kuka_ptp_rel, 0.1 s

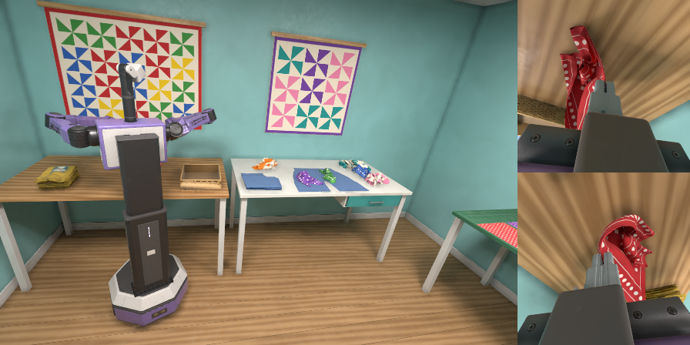R joints 151 72 19 125 86 65 -39, 431 -274 222, 15 26 -95, -87 50 0, 3. L joints 97 27 77 92 82 80 -57, 504 14 219, -3 -25 -97, 99 -10 0, 1. Torso joints 834. Base. Camera -1500 233 881, 73 -55 -39, -57 -82 9

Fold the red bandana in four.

R: PTP_REL {A1 0.85, A2 -0.79, A3 1.07, A4 -0.60, A5 1.45, A6 1.75, A7 -4.82}
R: GRIP(5.2)
L: PTP_REL {A1 1.48, A2 1.17, A3 0.35, A4 1.30, A5 0.21, A6 0.80, A7 -1.26}
L: GRIP(1.3)
